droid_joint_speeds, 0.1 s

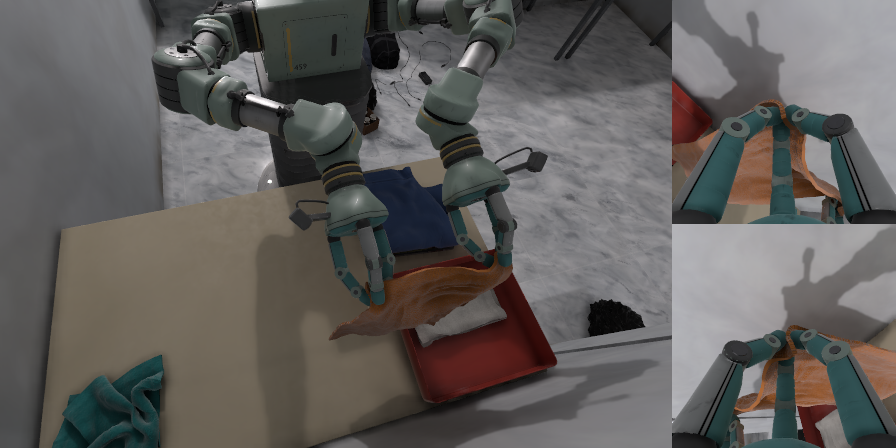R joints 114 16 -102 70 -153 62 59, 800 -88 457, 97 2 -25, -25 0 -97, 1, tips 0 -4 147, 7 9 148, -7 7 148. L joints 123 15 -119 71 -146 55 71, 797 102 459, 97 2 -24, 24 0 97, 0, tips 0 8 147, 5 -6 147, -5 -7 147. Torso joints 308. Base. Camera 889 -192 897, -41 16 -90, 27 96 5

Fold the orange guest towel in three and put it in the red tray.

[0.00, 0.00, 0.00, 0.00, 0.00, -0.01, 0.00, 0.72, 0.000, 0.000, 0.000, 0.000, 0.000, 0.000, 0.000, 0.000, 0.000, 0.00, -0.01, 0.00, -0.01, 0.00, 0.00, 0.00, 0.74, 0.000, 0.000, 0.000, 0.000, 0.000, 0.000, 0.000, 0.000, 0.000, 0.000, -0.005, 0.288, 0.00]
